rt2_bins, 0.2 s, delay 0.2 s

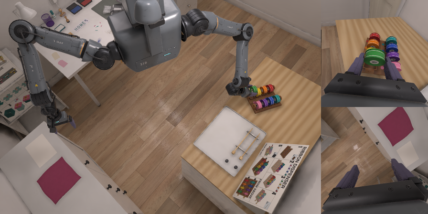R 150 -613 350, 13 -11 -99, -5 -99 11, 94. L 291 581 113, 8 82 -56, 100 -9 2, 57. Base. Camera 796 -177 1472, -43 9 -90, 38 92 -9

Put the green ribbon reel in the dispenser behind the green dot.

0 128 128 128 128 128 128 0 128 129 128 128 130 126 116 128 128 128
